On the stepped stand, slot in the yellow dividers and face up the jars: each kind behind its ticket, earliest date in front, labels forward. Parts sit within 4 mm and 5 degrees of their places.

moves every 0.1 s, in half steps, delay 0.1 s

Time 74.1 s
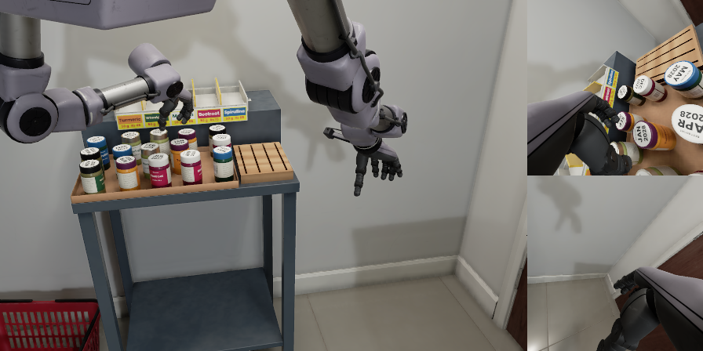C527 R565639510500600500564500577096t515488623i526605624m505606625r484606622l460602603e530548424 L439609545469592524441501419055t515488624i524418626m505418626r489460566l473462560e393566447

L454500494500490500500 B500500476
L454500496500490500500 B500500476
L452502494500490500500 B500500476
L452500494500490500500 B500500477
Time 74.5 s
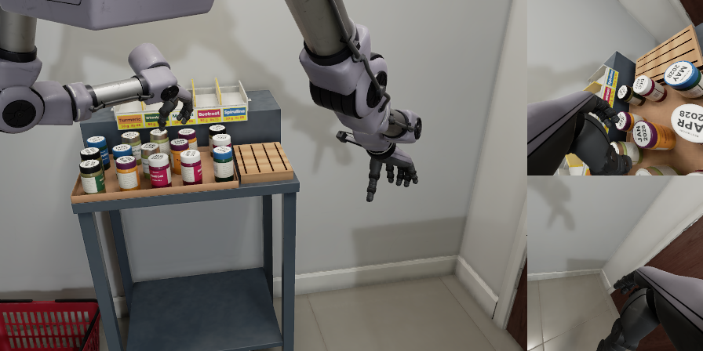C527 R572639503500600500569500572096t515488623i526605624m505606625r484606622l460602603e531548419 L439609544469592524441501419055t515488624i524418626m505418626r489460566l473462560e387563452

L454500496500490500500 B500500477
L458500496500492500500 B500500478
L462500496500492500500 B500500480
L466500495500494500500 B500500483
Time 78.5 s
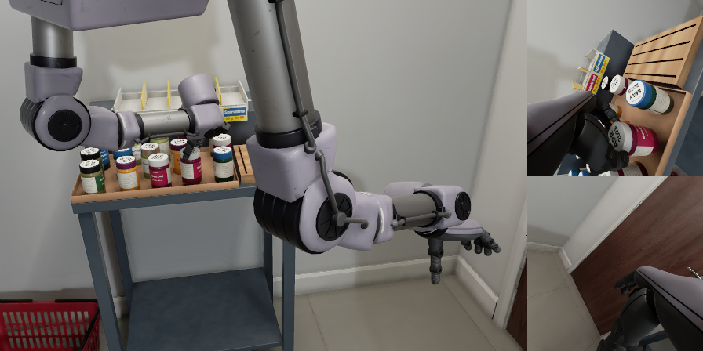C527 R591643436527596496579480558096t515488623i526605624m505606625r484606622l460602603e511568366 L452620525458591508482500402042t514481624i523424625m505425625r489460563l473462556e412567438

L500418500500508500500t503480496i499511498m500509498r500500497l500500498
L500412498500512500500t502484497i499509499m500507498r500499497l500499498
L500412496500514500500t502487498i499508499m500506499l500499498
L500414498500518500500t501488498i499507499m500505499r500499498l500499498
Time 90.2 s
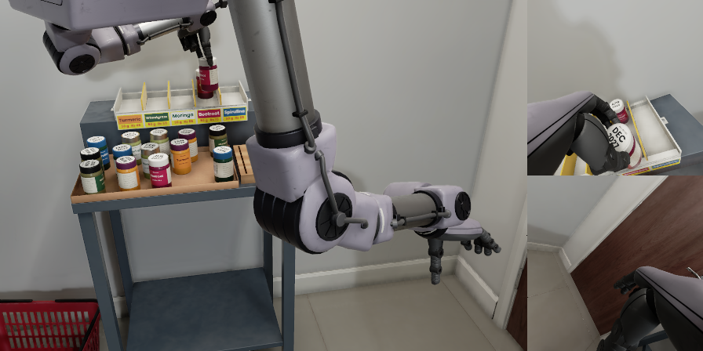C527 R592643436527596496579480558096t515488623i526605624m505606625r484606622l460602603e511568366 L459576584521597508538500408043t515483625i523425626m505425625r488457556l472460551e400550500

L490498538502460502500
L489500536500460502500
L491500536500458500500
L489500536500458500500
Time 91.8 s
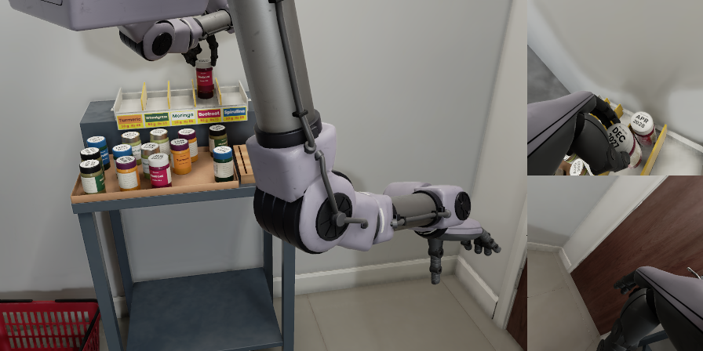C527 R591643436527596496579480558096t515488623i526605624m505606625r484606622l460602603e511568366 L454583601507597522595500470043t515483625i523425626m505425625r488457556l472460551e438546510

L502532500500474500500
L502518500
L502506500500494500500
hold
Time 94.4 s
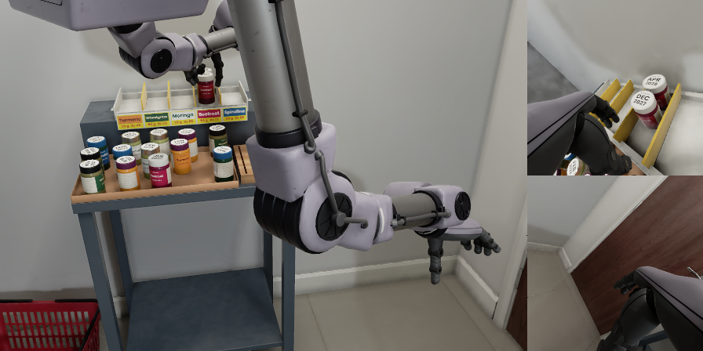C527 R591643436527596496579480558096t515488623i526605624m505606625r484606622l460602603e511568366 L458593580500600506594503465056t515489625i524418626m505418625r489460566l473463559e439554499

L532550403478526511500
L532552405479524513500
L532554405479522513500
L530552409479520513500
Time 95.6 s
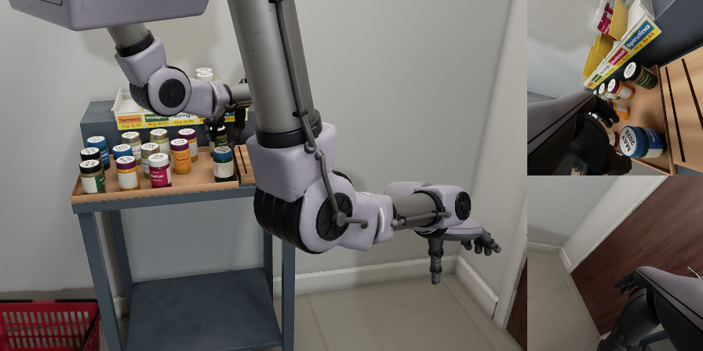C527 R592643436527596496579480558096t515488623i526605624m505606625r484606622l460602603e511568366 L472617531473591468576501435056t515489625i524418626m505418626r489460566l473463559e451564469

hold
L500502502
L500516502
L500530500t500499500i500501500m500502500
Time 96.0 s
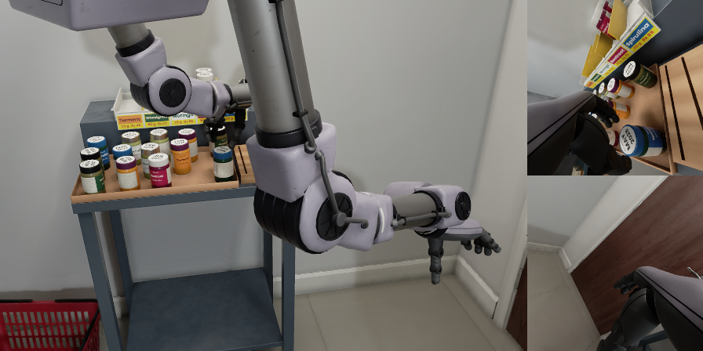C527 R591643436527596496579480558096t515488623i526605624m505606625r484606622l460602603e511568366 L472617531473591468576500435056t515489625i524418626m505418625r489460566l473463559e451564469

L500532500t500495500i500505500m500505500
L500528500m500505500
L500516500t500495500i500505500m500505500
Lt500496500i500505500m500505500
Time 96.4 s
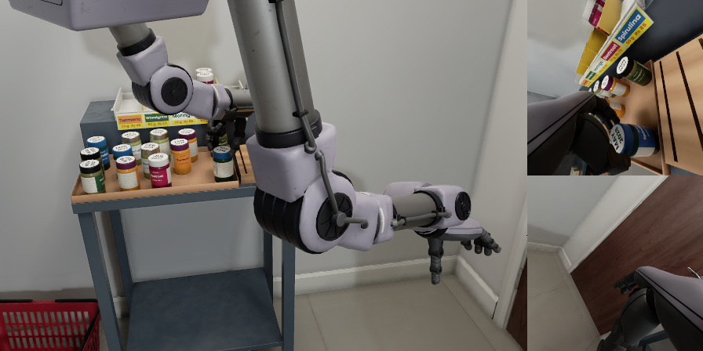C527 R591643436527596496579480558096t515488623i526605624m505606625r484606622l460602603e511568366 L472623531473591468576500436048t515485625i523422626m505422626r489460566l473463559e452563469

Lt501500500i500501500m500501500
L500498500t501484497i499507499m500506498r500500499l500500499
L500484500t503469492i499514497m500513496r500500497l500500497
L500468500500502500500t503465490i499517496m500516495
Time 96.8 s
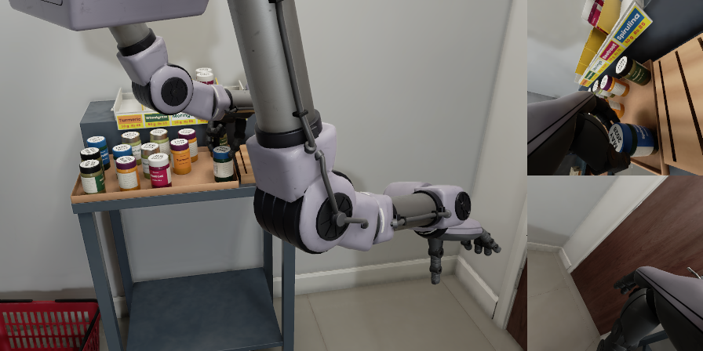C527 R591643436527596496579480558096t515488623i526605624m505606625r484606622l460602603e511568366 L472623531473591468576500436043t515483624i523424626m505425625r489460565l473463559e452563469

L502460504500512500500t502471492i499516496m500514495r500500497l500500497
L504458504500522500500t502473494i499516497m500514496r500500497l500500498
L506454504500528500500t502477495i499513498m500512497l500500498
L504446504500532500500t502481496i499511498m500510498r500500497l500500498
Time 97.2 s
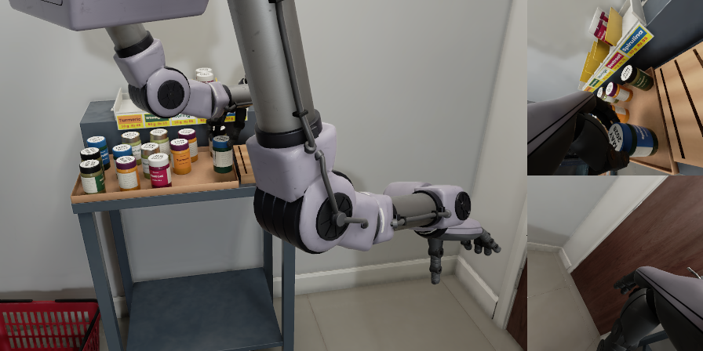C527 R591643436527596496579480558096t515488623i526605624m505606625r484606622l460602603e511568366 L472615531470591471569500428042t514482624i523425625m505426625r489460561l473463555e450564467

L502436508500536500500t502485497i499508498m500507498l500499498
L502430508500538500500t501489498i500507499m500506498r500499497l500499498
L502428510500540500500t501490499i500506499m500505499l500499498
L501430514500540502500t501488498i499507499m500506498r500499498
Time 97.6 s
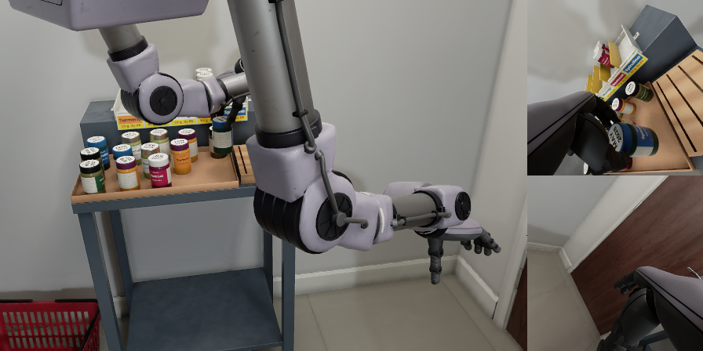C527 R591643436527596496579480558096t515488623i526605624m505606625r484606622l460602603e511568366 L473602533464591480549500413043t515483624i523424625m505425625r488459558l473462553e448566462

L499432520500542502500t501484497i499509499m500508498r500499499l500499499
L499434526500542500500t501482497r500499499
L497442532500540500500t501481497i499510499m500509498r500499499l500499499
L498448538500540500500i499510498r500499499l500499499
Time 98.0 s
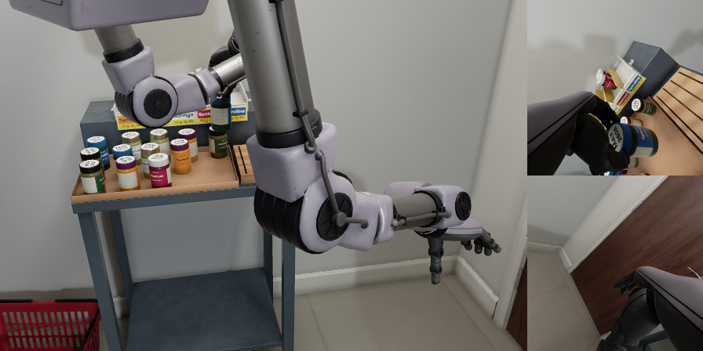C527 R591643436527596496579480558096t515488623i526605624m505606625r484606622l460602603e511568366 L472588538459591491521500402043t515483624i523425626m505426625r488458556l472461551e446566460

L498452546500542500500t501483497m500508498
L498460552500540500500t501484497i499509498
L498466558500540500500t501486498i499508499m500507499
L499472562502540500500i500507499
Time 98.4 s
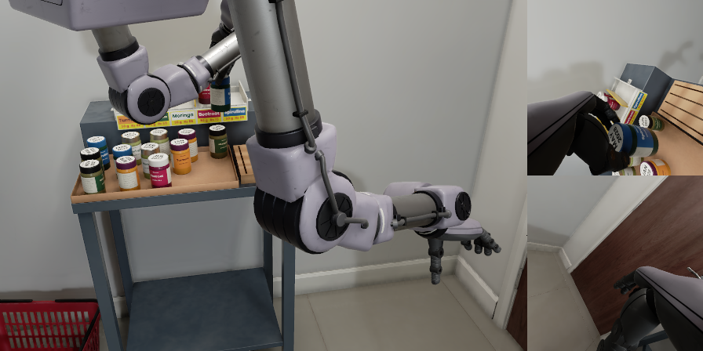C527 R591643436527596496579480558096t515488623i526605624m505606625r484606622l460602603e511568366 L472579548458591503492500400043t514483624i523425625m505426625r488457556l472460551e441567466

L499480568502542500500
L499484574500542500500t501487498m500506498
L499488580500540500500t501488498
L501492582500540498500i500507499
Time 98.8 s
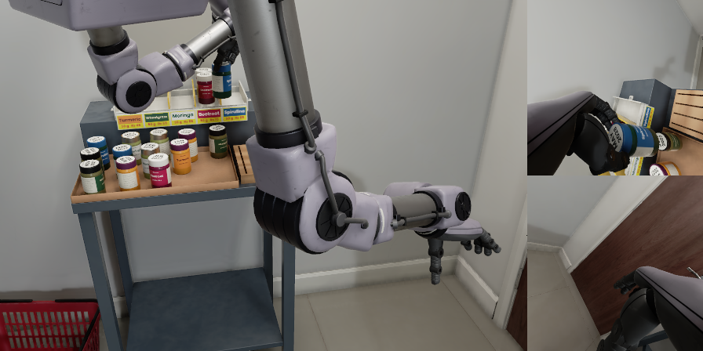C527 R591643436527596496579480558096t515488623i526605624m505606625r484606622l460602603e511568366 L472575563460590515463500407043t514483624i523425626m505425626r488457556l472460551e432565479

L503496584500540498500
L503500584500542498500t502486498
L504504586502542498500t502485498i499508499m500507498
L504506586502542498500
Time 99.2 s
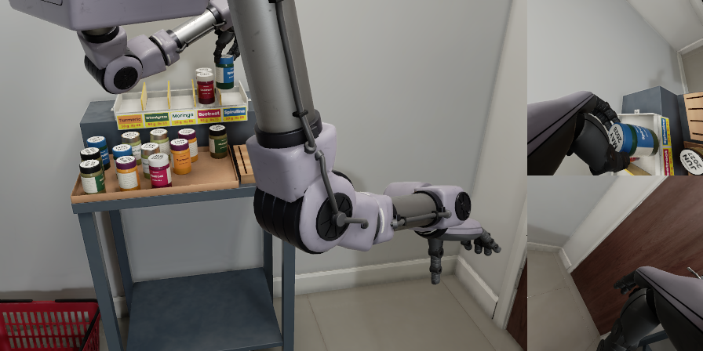C527 R591643436527596496579480558096t515488623i526605624m505606625r484606622l460602603e511568366 L473574580466591526438499421043t515483624i523425626m505426625r488457556l472460551e422558493

L506510586500542500500
L505512584500542500500
L501514580500540498500
L497518574502540498500t500487498i500507499
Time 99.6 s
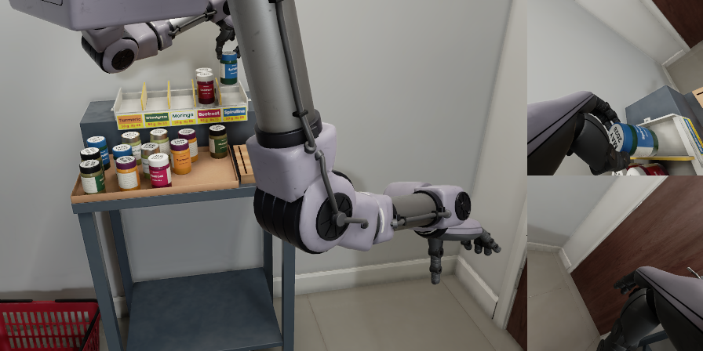C527 R592643436527596496579480558096t515488623i526605624m505606625r484606622l460602603e511568366 L474576598475591534418499443043t515483624i523425626m505426625r488457556l472460551e419551505

L491522566502540498500
L486528559500540498500m500506499
L482534551500540498500
L484538541500540500500
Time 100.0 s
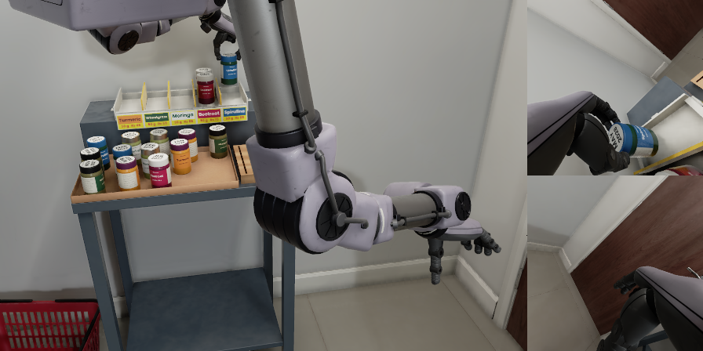C527 R591643436527596496579480558096t515488623i526605624m505606625r484606622l460602603e511568366 L472581612487591540405500469043t514483624i523425626m505425626r488457556l472460551e419542514

L489538530500536500500t501488498m500506498
L495532522500528500500
L498520512502516500500i500506499
hold
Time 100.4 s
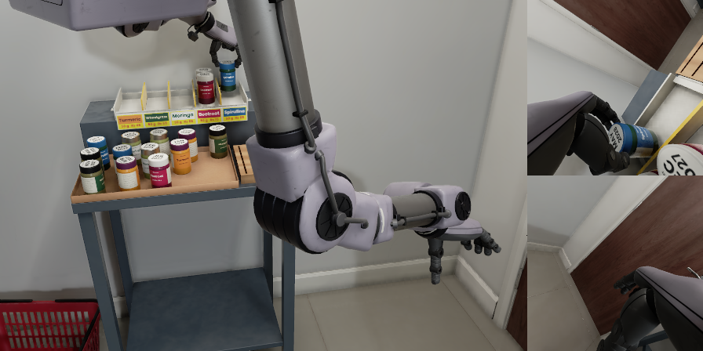C527 R591643436527596496579480558096t515488623i526605624m505606625r484606622l460602603e511568366 L471588618496591542400500491043t514483624i523425626m505426625r488457556l472460551e425535521

Lt501486498i500507499
Lt502485498i500508499m500507499
L498502502498500500500m500507498
L496510508494502500500
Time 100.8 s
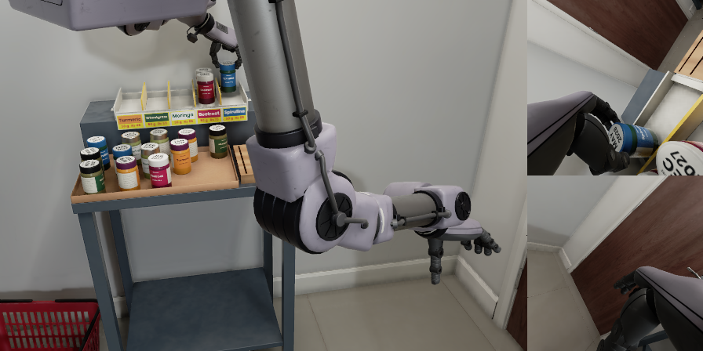C527 R591643436527596496579480558096t515488623i526605624m505606625r484606622l460602603e511568366 L471589618497590542400500492043t515483624i523425626m505426626r488457556l472460551e426534521

L498516512492504498500t501486498
L502514508494504496500
L502514502t500490499i500505499m500504499
L500514500t500497500i500502500m500501500
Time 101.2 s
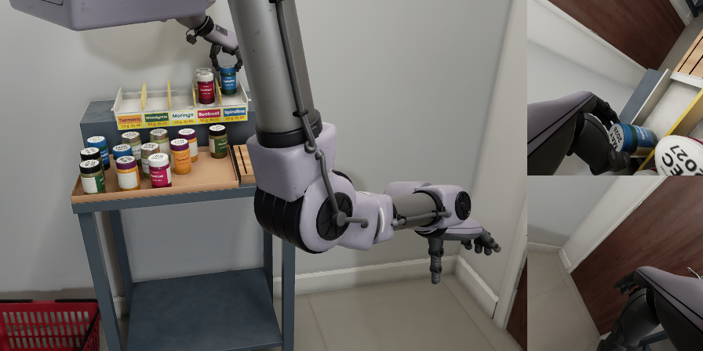C527 R592643436527596496579480558096t515488623i526605624m505606625r484606622l460602603e511568366 L470592619499592539400502494043t515483624i523425626m505426625r488457556l472460551e432528525

L502508502t501500500i500499500m500499500
L500502502t501500500
Lt500501500i500499500m500499500
Li500499500m500499500
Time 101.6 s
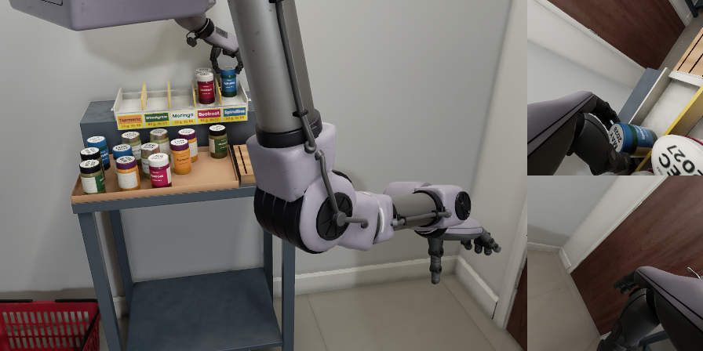C527 R591643436527596496579480558096t515488623i526605624m505606625r484606622l460602603e511568366 L471593619499592538400502494046t515485625i523423626m505424626r488457556l472460551e434526526

L500498500t500503500i500497500m500497500
L500488502t500505500i501494500m500494500r500501503l500501502
L498476498500498500500t500504500r500502506l500501504
L495468486500494502500t500501500i500498500r500503507l500501505
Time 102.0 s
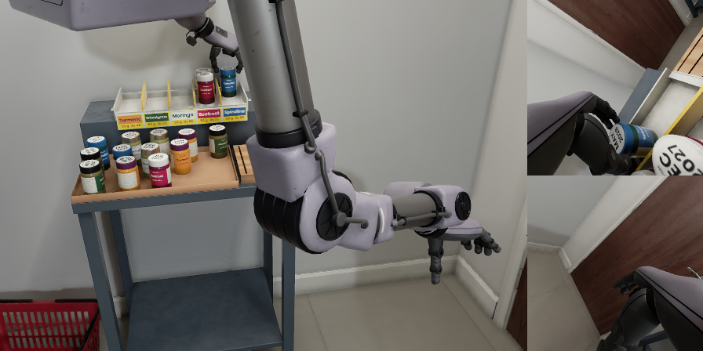C527 R592643436527596496579480558096t515488623i526605624m505606625r484606622l460602603e511568366 L471592620499592538400501494054t515489625i524419626m505420626r488458557l472460552e434526526

L491470468500490502500r500501506l500501505
L484474449500484502500r500500504l500501504
L477478433500476502500r500500503l500501503
L473492415500472502500l500501502
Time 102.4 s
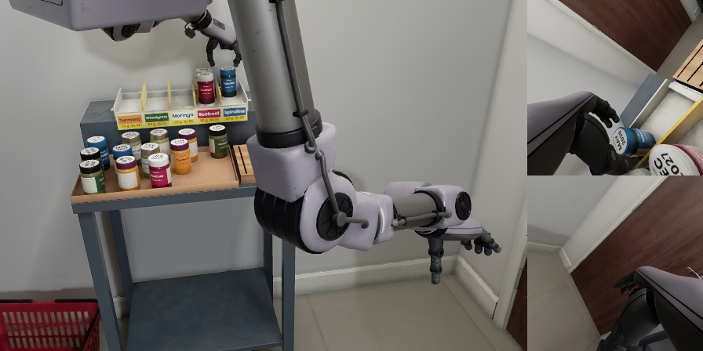C527 R592643436527596496579480558096t515488623i526605624m505606625r484606622l460602603e511568366 L468586612494592538401500485056t515489625i524418626m505418626r489460565l473462558e420536519

L470506405500468502500
L466522399500464502500
L464532395500462500500
L462542397502460500500
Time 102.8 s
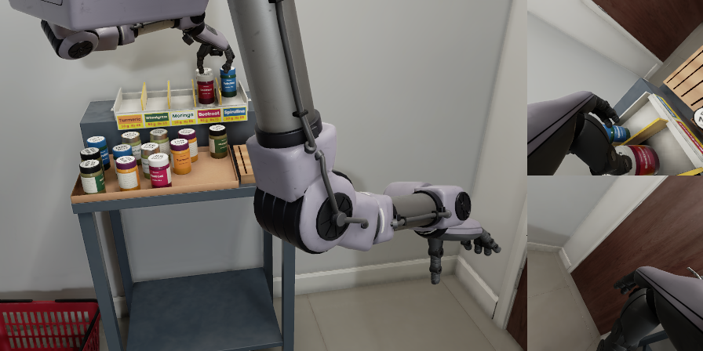C527 R591643436527596496579480558096t515488623i526605624m505606625r484606622l460602603e511568366 L461587593483592536407498462056t515489625i524418626m505418626r489460566l473463559e398544506

L462548399502460500500
L464554403500460500500
L462558403500460500500
L462560405502460502500
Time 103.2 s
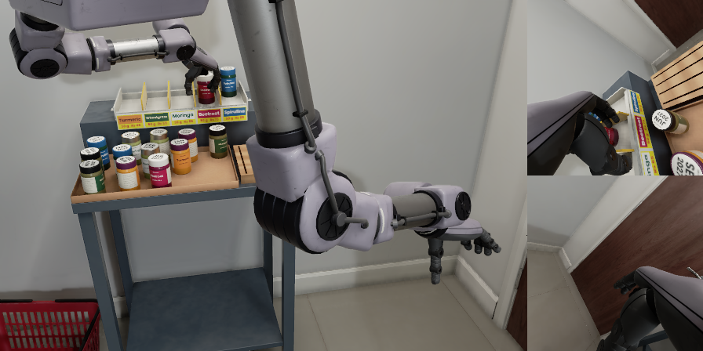C527 R591643436527596496579480558096t515488623i526605624m505606625r484606622l460602603e511568366 L453597572474591531421499438056t515489625i524418626m505418626r489460566l473463559e387549490

L464560409502464502500
L467560415502466500500
L467558421500470500500
L471550433500476502500
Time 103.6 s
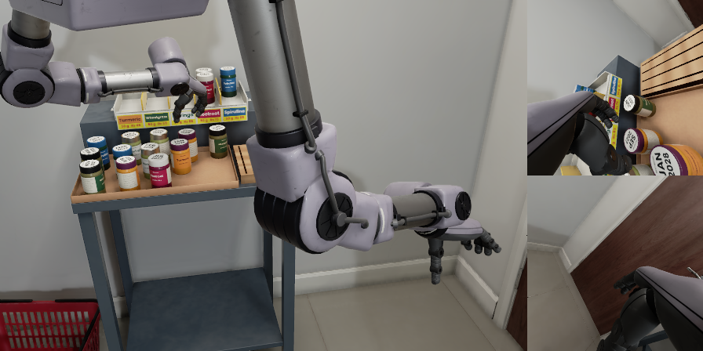C527 R591643436527596496579480558096t515488623i526605624m505606625r484606622l460602603e511568366 L446609553467591525440500420056t515489625i524418626m505418626r489460566l473463559e387558470

L480538447500482502500
L487526467500488502500
hold
L498502498
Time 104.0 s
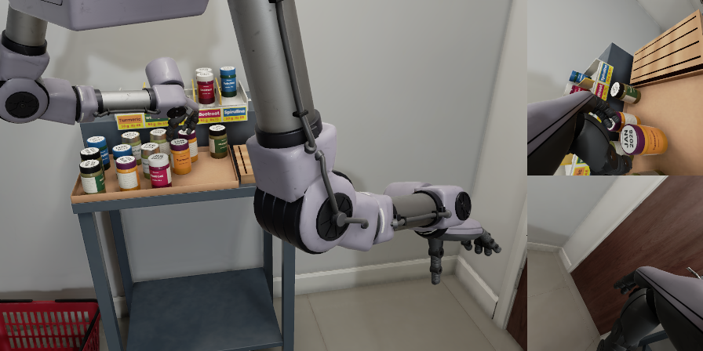C527 R591643436527596496579480558096t515488623i526605624m505606625r484606622l460602603e511568366 L442616543463591521449500414056t515489625i524418626m505418626r489460566l473463559e388561458

L500498502500500500500
hold
R500504498
R500510500e498512500 Le496508502
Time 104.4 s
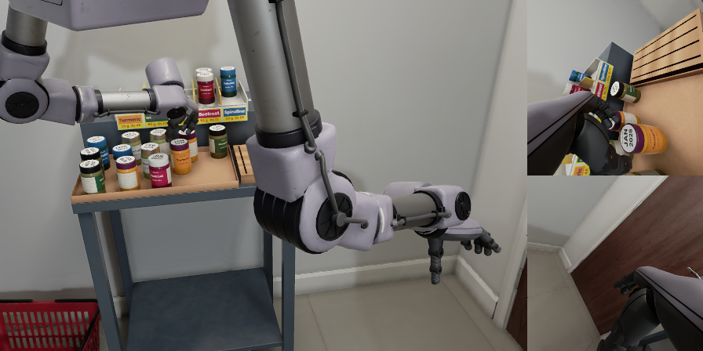C527 R591643436527596496579480558096t515488623i526605624m505606625r484606622l460602603e511568366 L442616544463591521450500414056t515489625i524418626m505418626r489460566l473463559e389561457

R500520500e498522500 L500498500e490518504
R500528500e498532500 Le488526508
R500534500e498536500 L500498500e486528511
R500536500e498538500 Le486530511
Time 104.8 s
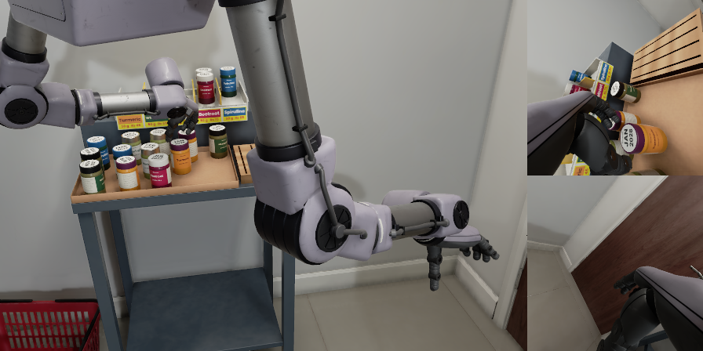C527 R591648436527596496579480558096t515488623i526605624m505606625r484606622l460602603e511572366 L442616544463591521449500414056t515489625i524418626m505418626r489460566l473463559e387564458

R500534500e498534500 Le488528510
R500530500e498530500 L500500500e490524510
R500522500e500522500 L500502500e492516508
Re500512500 Le496510504
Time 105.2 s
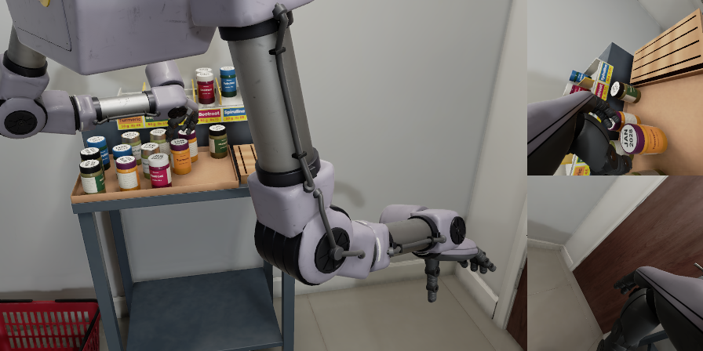C527 R591655436527596496579480558096t515488623i526605624m505606625r484606622l460602603e511579366 L442616544463591521449500414056t515489625i524418626m505418626r489460566l473463559e385569460

hold
hold
R500502500
L502500500
L506500500 B500500502
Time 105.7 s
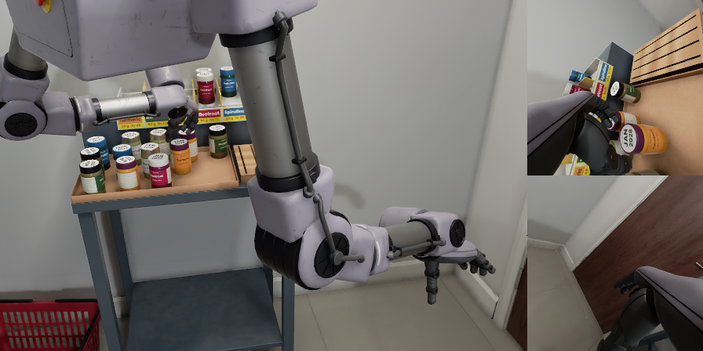C527 R591655436527596496579480558096t515488623i526605624m505606625r484606622l460602603e511580366 L442616544463591521450500414056t515489625i524418626m505418626r489460566l473463559e384570461

L510500502500502500500 B500500505
L516500501500504500500 B500500508
L520500501500504500500 B500500510
L524500501500504500500 B500500512
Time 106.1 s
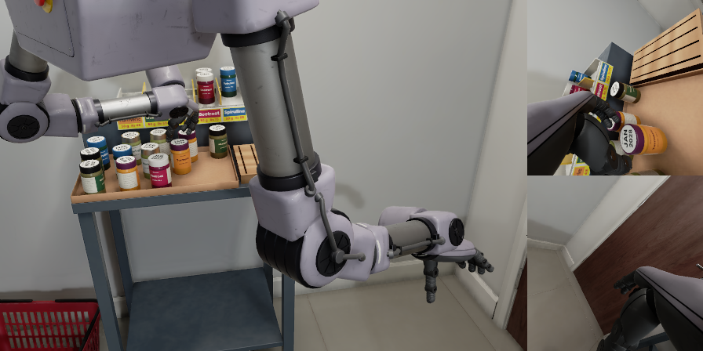C527 R591655438527596496579480559096t515488623i526605624m505606625r484606622l460602603e512580367 L442616544463591521449500414056t515489625i524418626m505418626r489460566l473463559e386572460

L528502501500506500500 B500500515
L534500503500508500500 B500500517
L536500503500508500500 B500500518
L540500502500508500500 B500500520
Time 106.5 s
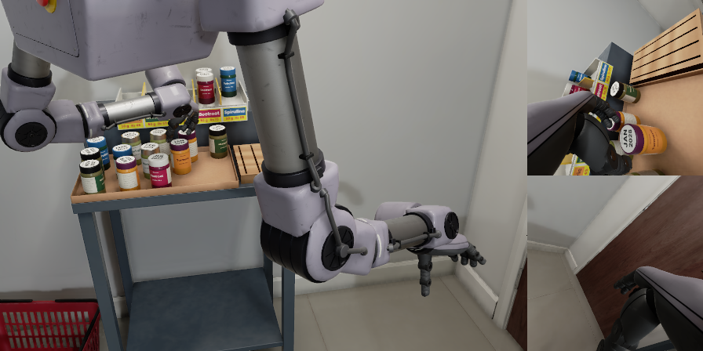C527 R589655443527596497576480562096t515488623i526605624m505606625r484606622l460602603e513580369 L442616544463591521449500414056t515489625i524418626m505418626r489460566l473463559e390575456

L542500502500508500500 B500500521
L546500502500510500500 B500500523
L548500502500510498500 B500500524
L548500502500510498500 B500500525
